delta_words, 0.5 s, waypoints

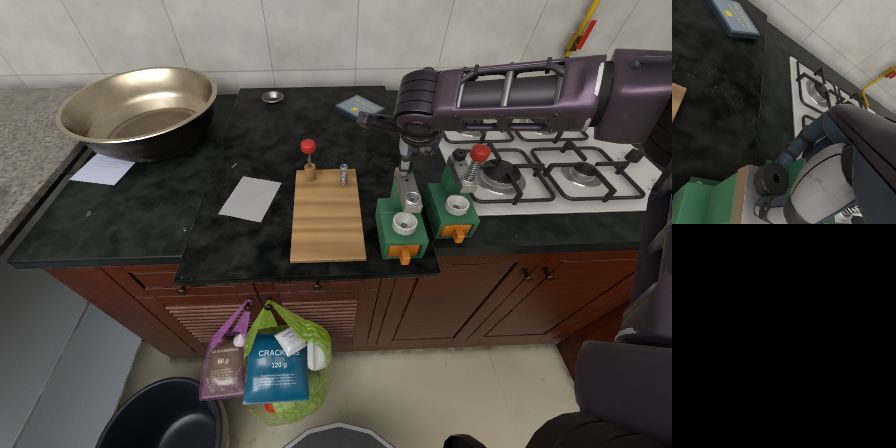R 138 374 462, 1 100 0, 39 0 92, 19, tips 13 17 105, 13 60 105, 5 37 53, -9 36 47, -18 35 43. Base. Head -11 50. Camera 541, 0 77 64, 100 0 0

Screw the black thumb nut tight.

R left 3 down 1 near 11 ccw 2 close 1t500500500i500500500m500499509r500498506l500498505 B500500500
